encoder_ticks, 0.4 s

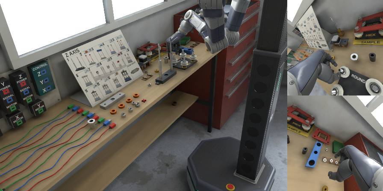R joints -28 18 66 106 0 -79 -27, 451 -363 135, 0 0 -100, 97 -26 0, 34, tips 15 13 124, 15 80 125, 6 44 74, -10 41 66, -21 39 59. L joints -71 37 35 66 -57 -94 84, 445 -60 95, 0 0 -100, -67 -74 0, 13, tips 15 -25 124, 15 -63 126, 7 -44 66, -10 -42 59, -21 -40 53. Torso joints 669. Base. Camera -366 1196 698, 56 -65 -51, -79 -61 -8
1731,2248,2797,3254,2046,1148,1744,34,15,13,124,15,80,125,6,44,74,-10,41,66,-21,39,59,1238,2465,2448,2798,1397,984,2999,13,15,-25,124,15,-63,126,7,-44,66,-10,-42,59,-21,-40,53,669,0,0,2048

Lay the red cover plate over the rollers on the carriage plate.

1797,2384,2732,3088,1979,1203,1668,34,15,14,124,15,80,125,6,44,74,-10,41,66,-21,40,59,1288,2452,2460,2950,1393,938,2876,27,15,-18,124,14,-77,125,7,-42,70,-10,-43,62,-20,-38,56,668,0,0,2048
